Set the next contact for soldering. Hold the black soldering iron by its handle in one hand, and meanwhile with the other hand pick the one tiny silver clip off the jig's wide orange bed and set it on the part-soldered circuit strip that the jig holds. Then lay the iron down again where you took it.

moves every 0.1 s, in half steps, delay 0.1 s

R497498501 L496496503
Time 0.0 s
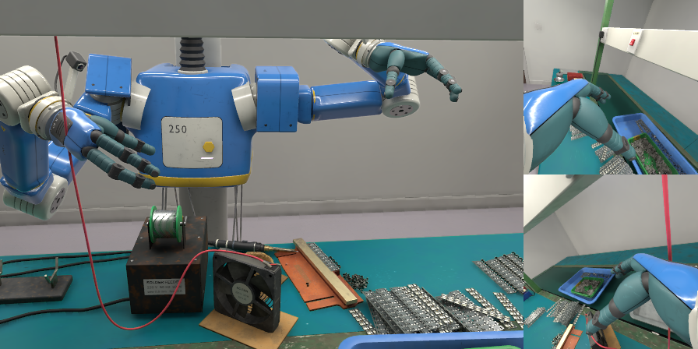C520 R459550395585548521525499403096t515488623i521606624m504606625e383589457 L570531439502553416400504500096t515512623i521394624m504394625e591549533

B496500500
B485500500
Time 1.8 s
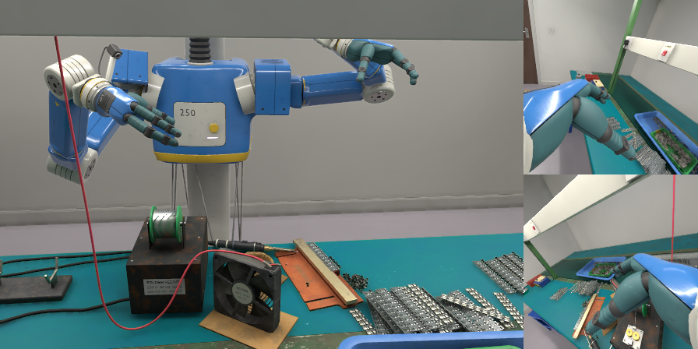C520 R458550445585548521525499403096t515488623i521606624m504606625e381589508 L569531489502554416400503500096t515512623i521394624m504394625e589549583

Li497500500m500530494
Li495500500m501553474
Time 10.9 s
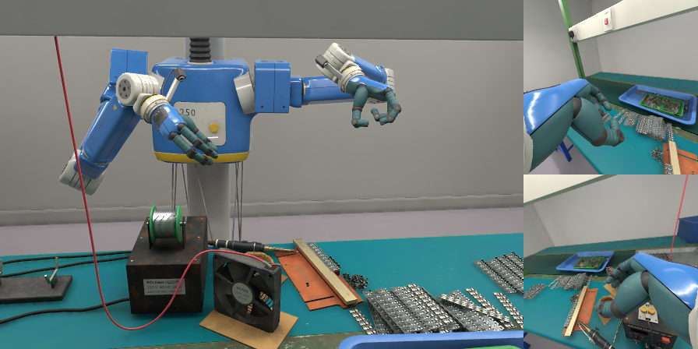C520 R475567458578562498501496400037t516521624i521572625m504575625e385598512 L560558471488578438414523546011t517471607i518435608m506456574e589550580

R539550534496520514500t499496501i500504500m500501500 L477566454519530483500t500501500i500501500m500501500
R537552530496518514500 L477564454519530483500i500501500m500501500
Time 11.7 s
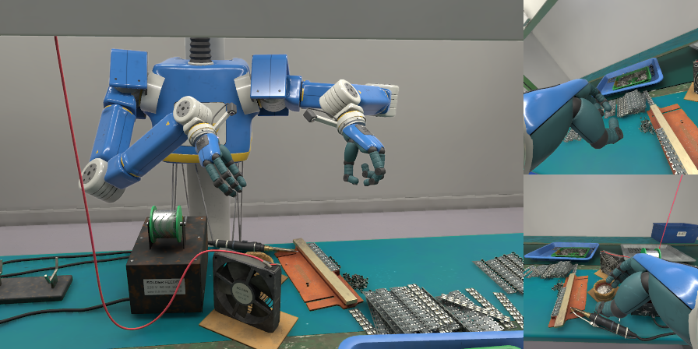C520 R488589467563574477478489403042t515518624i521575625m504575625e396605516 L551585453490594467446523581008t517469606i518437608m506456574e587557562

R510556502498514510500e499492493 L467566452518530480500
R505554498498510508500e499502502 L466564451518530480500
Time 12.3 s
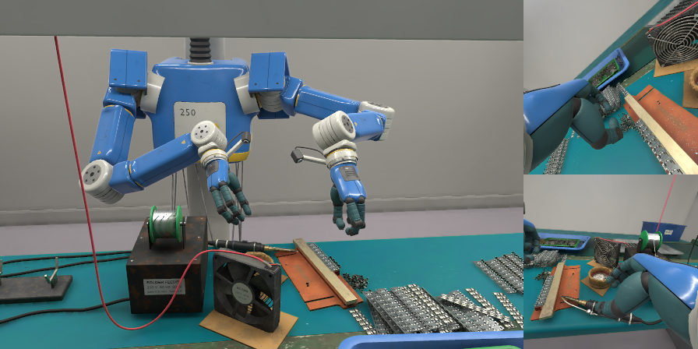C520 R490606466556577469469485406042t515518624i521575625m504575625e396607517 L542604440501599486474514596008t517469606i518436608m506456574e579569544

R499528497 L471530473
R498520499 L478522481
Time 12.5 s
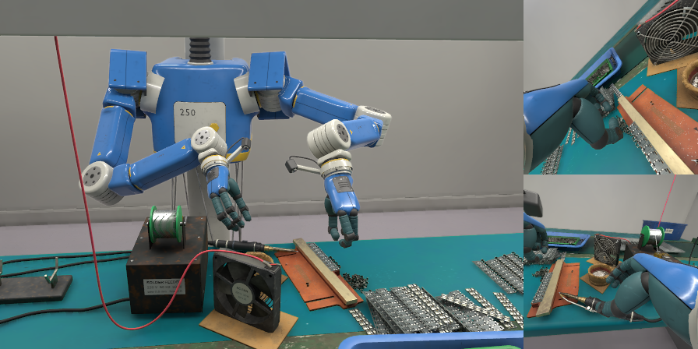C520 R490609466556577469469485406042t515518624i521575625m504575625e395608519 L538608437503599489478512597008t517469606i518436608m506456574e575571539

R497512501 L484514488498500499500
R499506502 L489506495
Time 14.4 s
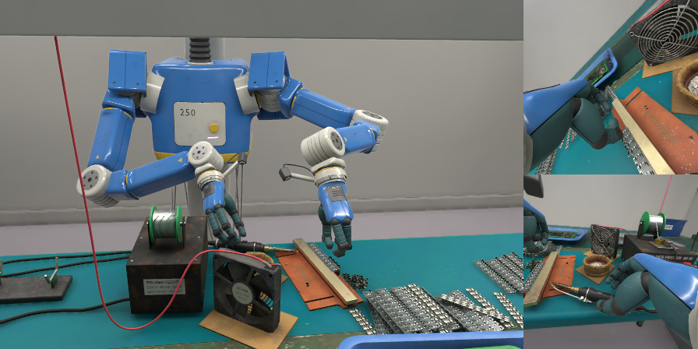C520 R487618465555577469468485406034t515523625i521572625m504572625e392612522 L536611434503599488478512597008t517469606i518436608m506456574e573574536

R497512501t501507499i500496500m500498500
Rt500503500i500499500m500499500
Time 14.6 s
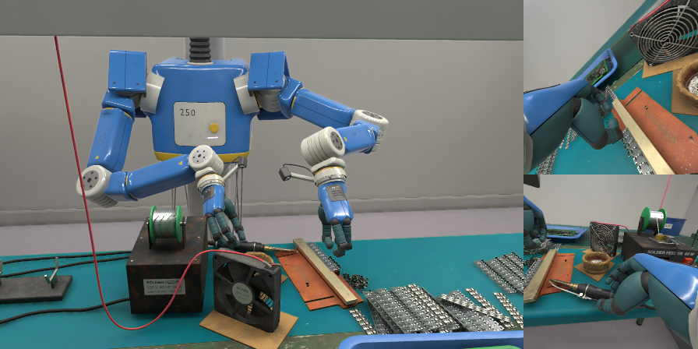C520 R487620465555577469468485407032t515524624i521572626m504572625e391612523 L536611434503599488478512597008t517469606i518436608m506456574e573574536

Rt500499500i500498500m500498500
hold
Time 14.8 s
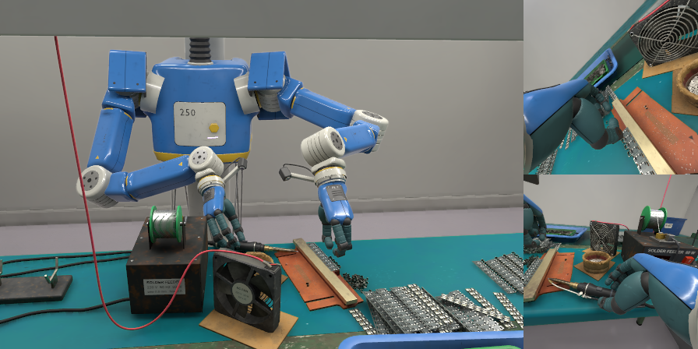C520 R487621465555577469468485407027t515528624i521570625m504570625e391613523 L536611434503599488478512597008t517469606i518436608m506456574e573574536

Rt500504500i500495500m500495500
Rt500504500i500494500m500495500
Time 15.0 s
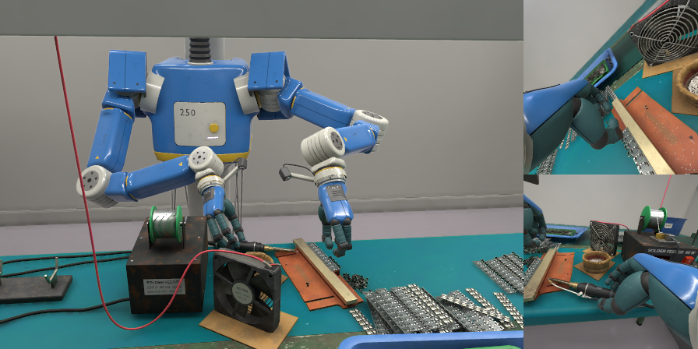C520 R487621465555577469468485407029t515525624i521569626m504569625e391613523 L536611434503599488478512597008t517469606i518436608m506456574e573574536

Rt500504500i500494500m500495500
Rt500504500i500494500m500495500
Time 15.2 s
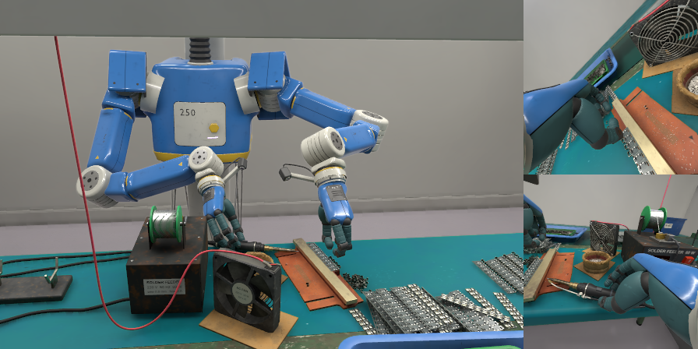C520 R487621465555577469468485407021t515529624i521565626m504566626e391613523 L536611434503599488478512597008t517469606i518436608m506456574e573574536

Rt500504500i500494500m500494500
Rt500501500i500494500m500499500
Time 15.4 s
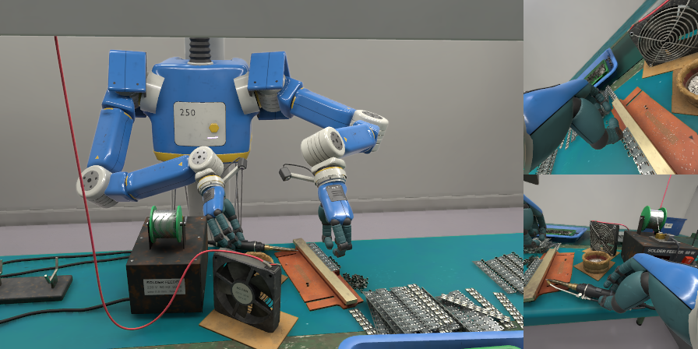C520 R487621465555577469468485407017t515530625i521562626m504564626e391613523 L536611434503599488478512597008t517469606i518436608m506456574e573574536

Rt500499500i500494500
hold
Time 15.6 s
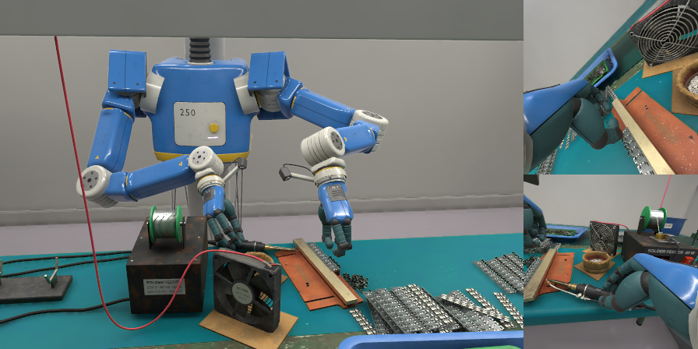C520 R487621465555577469468485407016t515530625i521558626m504563626e391613523 L536611434503599488478512597008t517469606i518436608m506456574e573574536

Rt500509498i500496498m500495498
Rt501515496i499493497m500494498
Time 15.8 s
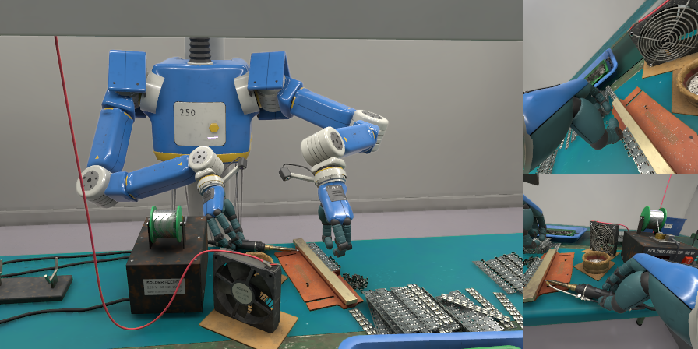C520 R487621465555577468468485407015t515530625i521557626m504563625e391613523 L536611434503599488478512597008t517469606i518436608m506456574e573574536

Rt501511497i500497498m500496499
Rt500509498
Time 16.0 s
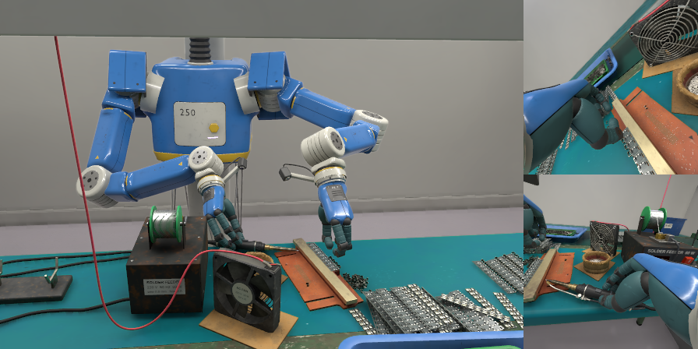C520 R487621465555577469468485407013t516532624i521557625m504562626e391613523 L536611434503599488478512597008t517469606i518436608m506456574e573574536

Rt500508498i500496499
Ri499495498m500495498
R497496501t500510497i499494498 L495498502
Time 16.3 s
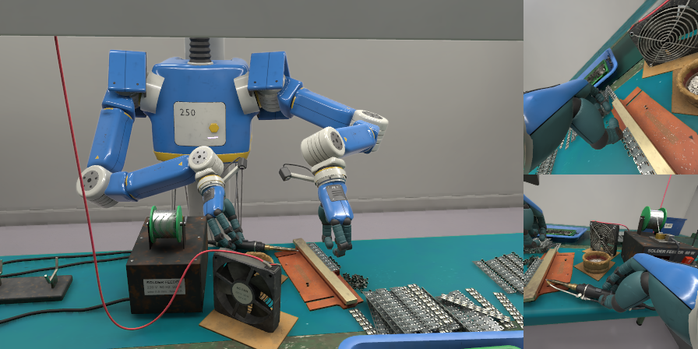C520 R487621465555577469468485407013t515532624i521557625m504563626e391613523 L536611434503599488478512597008t517469606i518436608m506456574e573574536

R499492502t501512497i499493498m500494498 L489502499500502500500
R497482501 L478508494500504500500
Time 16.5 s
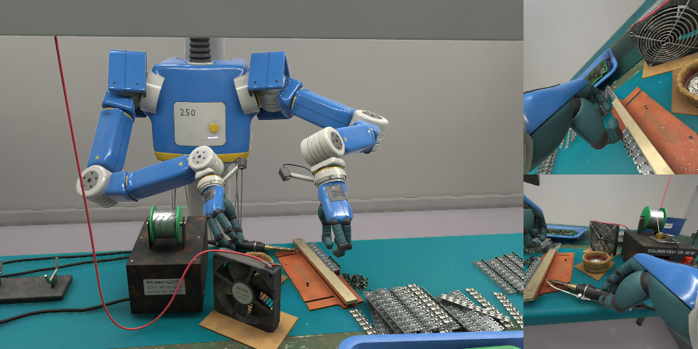C520 R487620465555577469468485407012t515532624i521557625m504562626e391613523 L535611434503599488478512597008t517469606i518436608m506456574e572574536

R496472503t501514496i500492497m501494498 L467514491500506500500
R489464504 L457520489500508500500
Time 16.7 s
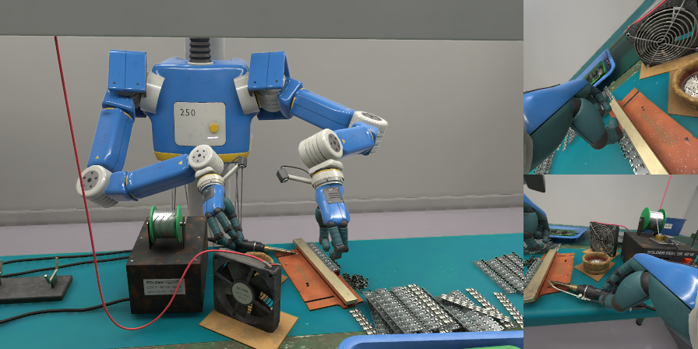C520 R487619465555577469468485407012t515532625i521556625m504562626e391612523 L533612434503599488479512597008t517469606i518436608m506456574e572574535

R484460506m501493498 L450526488500508500500
R479462508t501516495i499492497m500492497 L455530488500506500500
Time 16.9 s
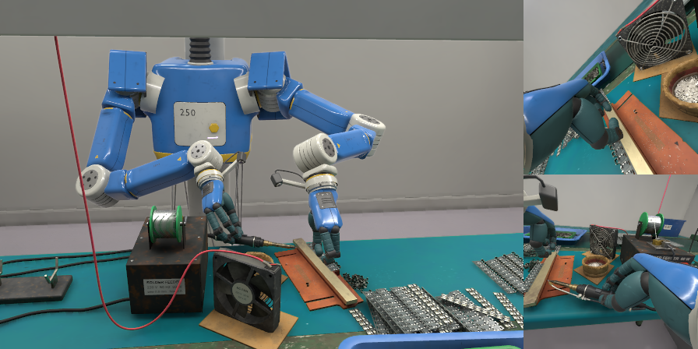C520 R486616465555577469468485407011t515532625i521555625m504562626e391612522 L529615432502599488482512598008t517469606i518436608m506456574e570576533

R477470507t501518494i499492497 L465530490500504500500
R480480506t501519493i499491496m500492496 L476526495
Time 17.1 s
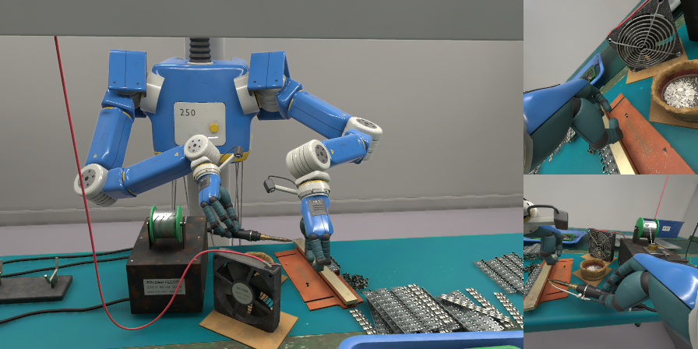C520 R484613465555577469468485407011t516532625i521555625m504561626e390611522 L525618431502599488484512598008t517469606i518436608m506456574e567578531

R484486506t501520493 L487518499
R489490504 L493510501
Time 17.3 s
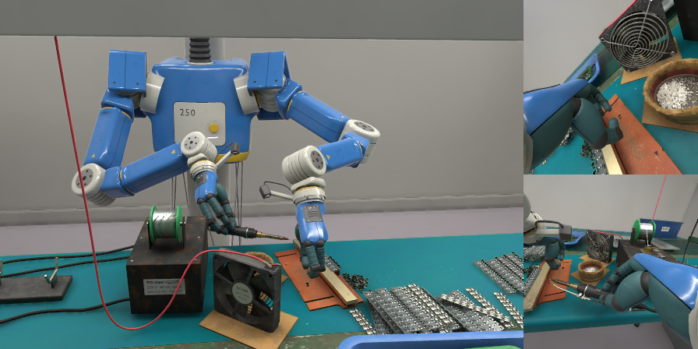C520 R483611466555577469468485407010t516533624i521555625m504561625e389611522 L523621430502599488484512598008t517469606i518436608m506456574e566580530

Rt501519494m501491497
hold
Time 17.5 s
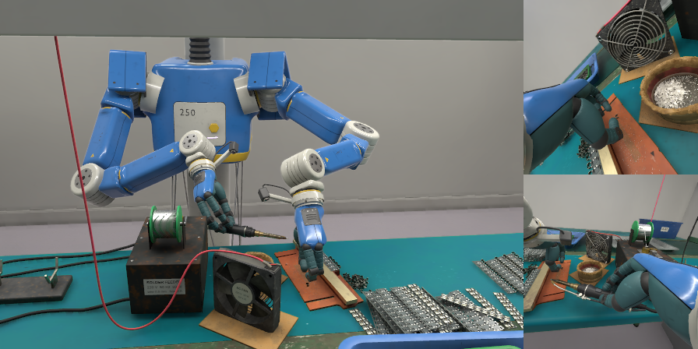C520 R482611466555577469468485407010t516533624i521555625m504561625e388611522 L523622430502599488484512598008t517469606i518436608m506456574e565581530

R499496502
hold
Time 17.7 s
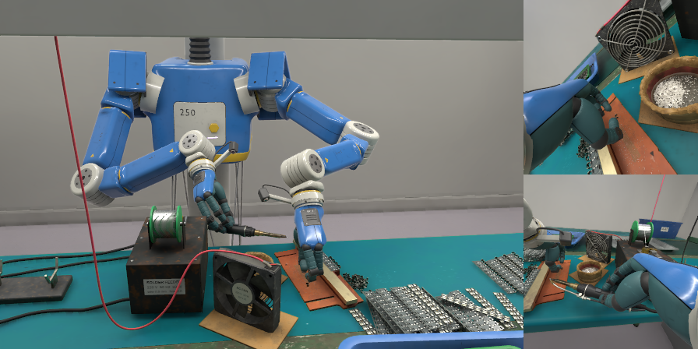C520 R482611466555577469468485407010t516533625i521555625m505561626e388611522 L523622430502599488484512598008t517469606i518436608m506456574e565581530

hold
L497498501t500497499i500502499m500500499
L496502498t500499500i500500501m500501500
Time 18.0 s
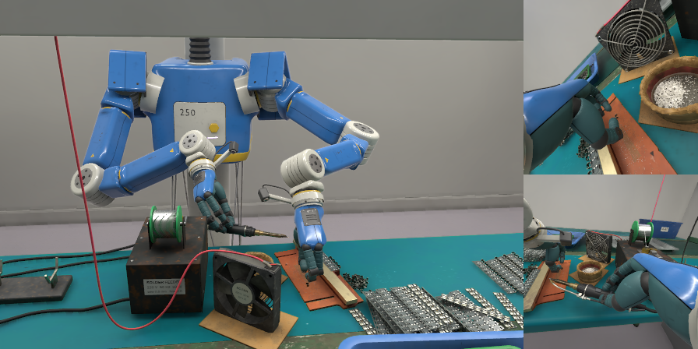C520 R482611466555577469468485407010t516533625i521555625m505561626e388611522 L523622430502599488484512598008t517469606i518436608m506456574e565581530

L496506498498498499500t500498499i500502499m500500499
L496506498t500497499i500503499m500500497e497498496
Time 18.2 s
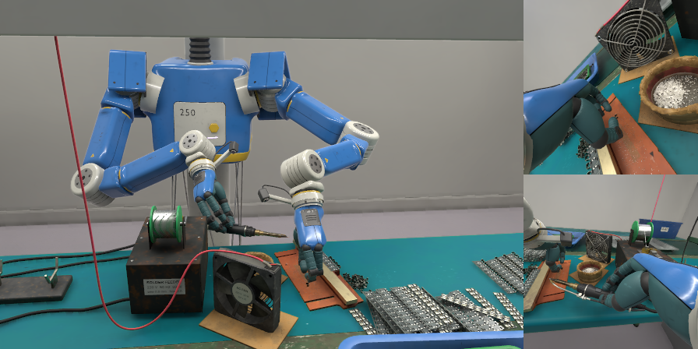C520 R482611466555577469468485407010t516533625i521555625m505561626e388611522 L523622430502599488484512598006t517468606i518437607m506456574e565581530

L498506499m500500497e496498494
L498504499500498500500t500501500i500500501m500500501
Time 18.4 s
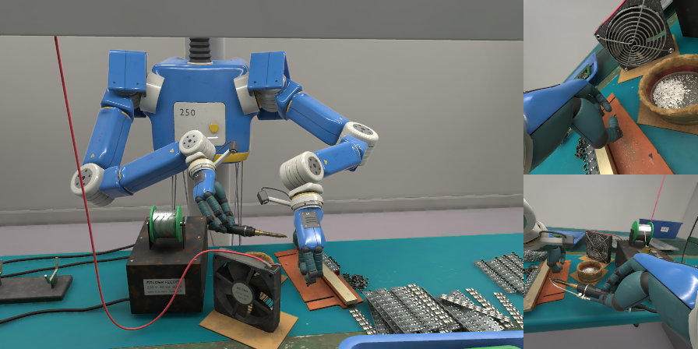C520 R482611466555577469468485407010t516533625i521555625m505561626e388611522 L523623430502599488484512598005t517467606i518438607m506456573e565581530

L498506499t500502501
L499506497500498500500
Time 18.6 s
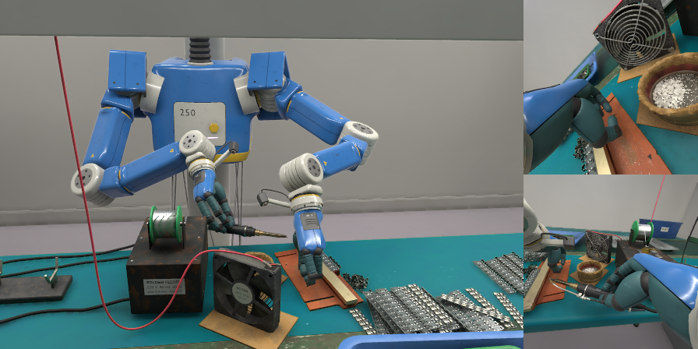C520 R482611466555577469468485407010t516533625i521555625m505561626e388611522 L523624429502599488483513598003t517466605i518439607m506457572e565581530

L500504496m500500501
L501502498
